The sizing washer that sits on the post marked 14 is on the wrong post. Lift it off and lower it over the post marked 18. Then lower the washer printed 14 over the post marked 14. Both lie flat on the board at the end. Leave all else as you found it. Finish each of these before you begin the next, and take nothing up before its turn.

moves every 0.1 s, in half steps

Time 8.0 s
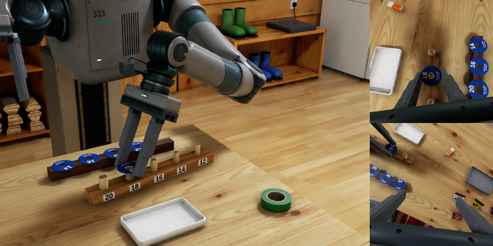C524 R405590467522590463435485425128e310552503 L470628468469590468428500569048e539605550

L501520502
L501526502
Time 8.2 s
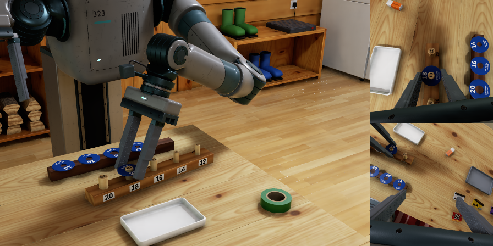C524 R405590467522590463435485425128e310552503 L470630468469590468428500569048e539606551

L501528502
L499526503e493516504
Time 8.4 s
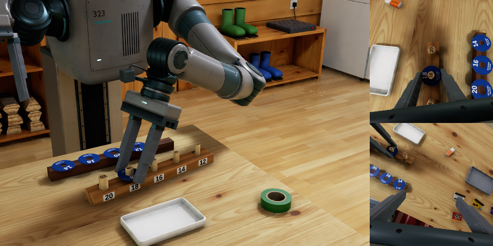C524 R405590467522590463435485425128e310552503 L470632468469590468428500569048e539607551

L499520503
L499512503
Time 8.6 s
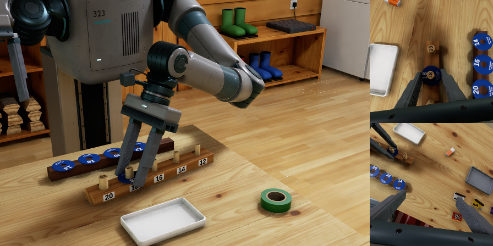C524 R405590467522590463435485425128e310552504 L470634468469590468428500569048e538609552

hold
hold
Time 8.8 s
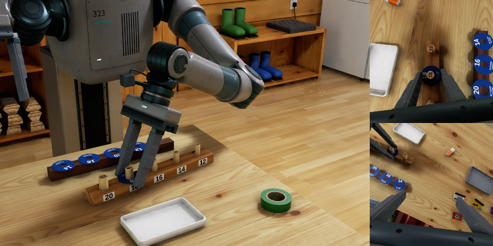C524 R405590467522590463435485425128e310552504 L470634468469589468428500569048e538610552

L502504503500500500523
hold
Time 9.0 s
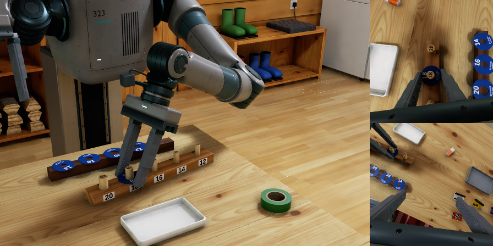C524 R405590467522590463435485425128e310552504 L470634468469590468428500569063e538610552

hold
hold
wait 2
